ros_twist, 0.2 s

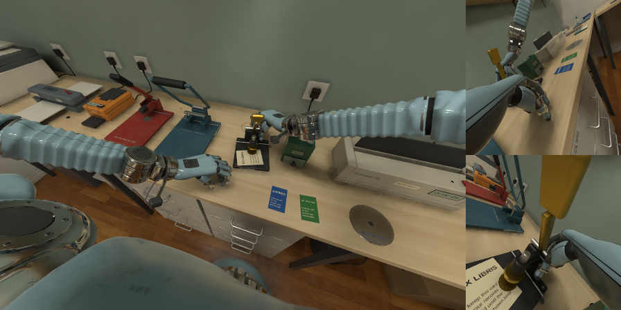R 594 75 928, -1 15 -99, 75 65 10, 35, tips 17 63 127, 25 120 128, 7 110 127, -11 107 122, -28 109 106. L 341 161 890, 0 -10 -100, -67 74 -7, 20, tips 17 -71 127, 25 -108 128, 6 -108 127, -11 -109 122, -28 -111 106. Head 19 51. Camera 114 25 1361, 60 20 -77, 32 -95 0

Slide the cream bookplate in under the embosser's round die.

right_twist: {linear: {x: 0.000, y: 0.000, z: 0.000}, angular: {x: 0.00, y: 0.00, z: 0.00}}
right_gripper: {position: 0.020}
right_thumb: {thumb_x: 0.000, thumb_y: 0.000, thumb_z: 0.000}
right_index: {index_x: 0.000, index_y: 0.000, index_z: 0.000}
right_middle: {middle_x: 0.000, middle_y: 0.000, middle_z: 0.000}
right_ring: {ring_x: 0.000, ring_y: 0.000, ring_z: 0.000}
right_little: {little_x: 0.000, little_y: 0.000, little_z: 0.000}
left_twist: {linear: {x: 0.000, y: 0.000, z: 0.000}, angular: {x: 0.00, y: 0.00, z: 0.00}}
left_gripper: {position: 0.048}
left_thumb: {thumb_x: 0.192, thumb_y: -0.098, thumb_z: -0.070}
left_index: {index_x: 0.013, index_y: -0.262, index_z: -0.042}
left_middle: {middle_x: 0.002, middle_y: -0.238, middle_z: 0.022}
left_ring: {ring_x: -0.005, ring_y: -0.132, ring_z: 0.028}
left_little: {little_x: -0.017, little_y: -0.063, little_z: 0.005}
head: {pan: 0.00, tilt: 0.00}
